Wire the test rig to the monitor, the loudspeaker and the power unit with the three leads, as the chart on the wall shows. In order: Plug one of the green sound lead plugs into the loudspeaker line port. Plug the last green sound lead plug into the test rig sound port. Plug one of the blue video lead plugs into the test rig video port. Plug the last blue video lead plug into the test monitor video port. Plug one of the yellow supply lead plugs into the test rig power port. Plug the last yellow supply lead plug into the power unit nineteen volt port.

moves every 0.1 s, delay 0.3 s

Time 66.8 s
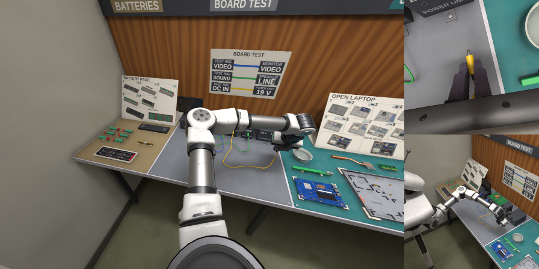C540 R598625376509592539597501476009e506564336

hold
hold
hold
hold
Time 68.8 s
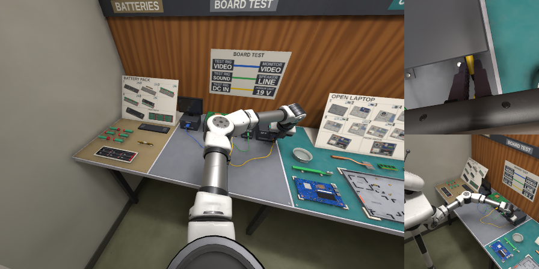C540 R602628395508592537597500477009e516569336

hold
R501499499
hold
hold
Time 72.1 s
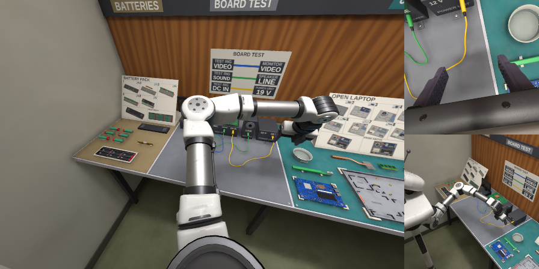C540 R595604363509592539597500477077e500551332

hold
hold
hold
hold
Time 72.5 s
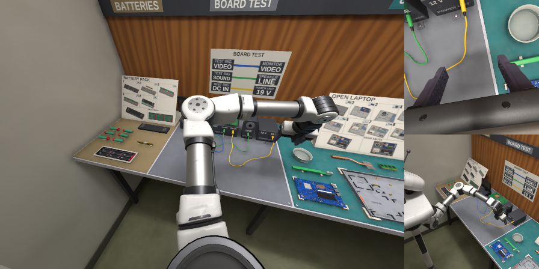C540 R595604363509592539597500477077e500551332

done
